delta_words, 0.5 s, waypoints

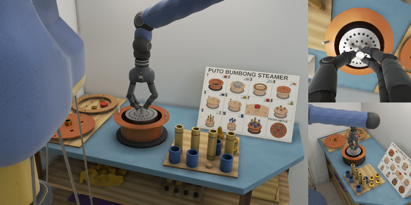R -54 545 1217, -2 100 -3, -100 -1 9, 14, tips 0 -21 176, 15 17 178, -15 14 177. Base. Camera 696, 0 40 92, 100 0 0

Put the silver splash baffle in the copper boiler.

R left 1 down 65 tipaway 0 close 14t500511496i500489496m500494497 B500500500
